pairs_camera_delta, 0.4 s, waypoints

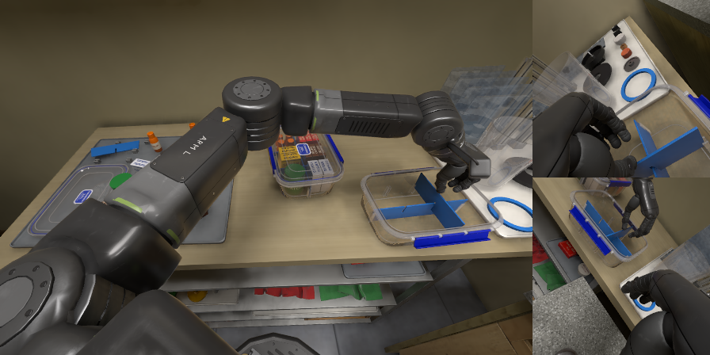R 581 161 253, 4 68 73, -44 -64 63, 96, tips 15 -12 123, 21 106 124, 4 106 125, -13 107 122, -28 104 102. L 417 22 498, 16 66 73, -98 19 5, 17, tips 15 -31 124, 21 -63 125, 4 -62 125, -13 -63 122, -28 -66 110. Base. Head 34 43. Camera 1341, -4 -69 -73

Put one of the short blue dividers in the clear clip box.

R: position x=+0 y=+0 z=+0 thumb thumb_x=+0 thumb_y=+0 thumb_z=+0 index index_x=+0 index_y=+0 index_z=+0 | L: position x=+2 y=+30 z=+17 rotation rx=+0.0 ry=+0.0 rz=+0.1 grip=+1 thumb thumb_x=+0 thumb_y=+0 thumb_z=+0 index index_x=+0 index_y=+0 index_z=+0 middle middle_x=+0 middle_y=+0 middle_z=+0 ring ring_x=+0 ring_y=+0 ring_z=+0 little little_x=+0 little_y=+0 little_z=+0 | base forward=+0 left=+0 turn_left=+0.0
